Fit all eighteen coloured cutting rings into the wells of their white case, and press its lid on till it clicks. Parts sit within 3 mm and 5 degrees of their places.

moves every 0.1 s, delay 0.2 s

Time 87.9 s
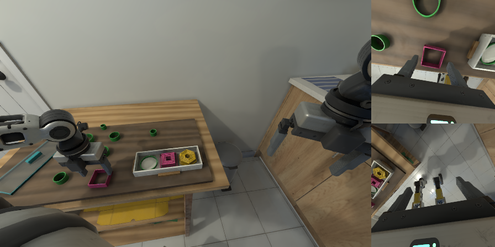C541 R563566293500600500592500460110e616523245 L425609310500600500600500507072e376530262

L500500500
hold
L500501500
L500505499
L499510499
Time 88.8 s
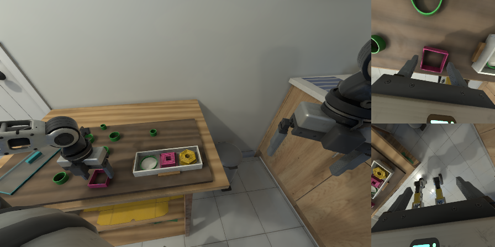C541 R563566293500600500592500460110e616523245 L425614309500600500600500507072e376530264

hold
L500500500500500500481
hold
hold
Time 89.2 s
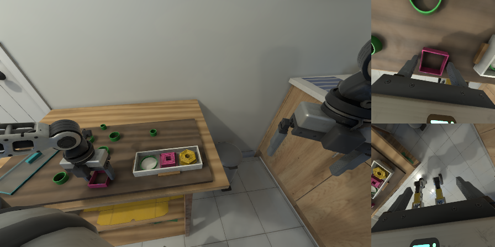C541 R563566293500600500592500460110e616523245 L425616309500600500600500507072e377530266

hold
L499498500500500500495
L500486500
L503474501
L516470505
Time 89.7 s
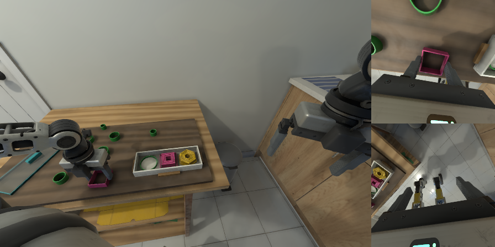C541 R563566293500600500592500460110e616523245 L425615309500600500600500507057e376530265

L531474509500499500500
L544484514500498500500
L550494516
L553499516500498500500
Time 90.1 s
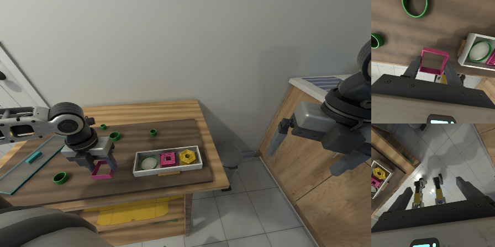C541 R563566293500600500592500460110e616523245 L434604312500600500600500508057e377531268

L553500516
L553500516500499500500
L553501516500499500500e541503551
L552501515500498499500e545499545
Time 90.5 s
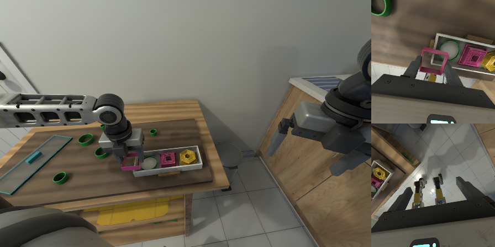C541 R563566293500600500592500460110e616523245 L456603319499600500599501510057e387534293

L549500515e544499537
L540500512500499499500e535502526
L529500508e527504517
L515502504
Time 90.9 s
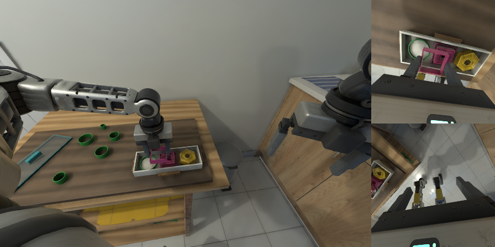C541 R563565293500600500592500460110e616523245 L478603325500600500599500513057e406534313

L504504502
L500505501
L499504500
L500502500
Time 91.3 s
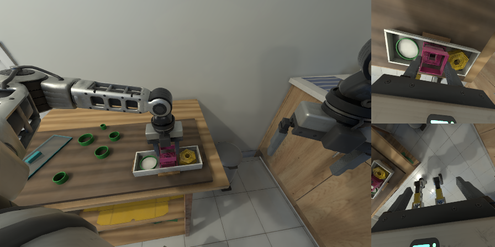C541 R563565293500600500592500460110e616523245 L484604327500600500599500513057e413536317

hold
hold
L499504499
L499508499
L499510499500499500500
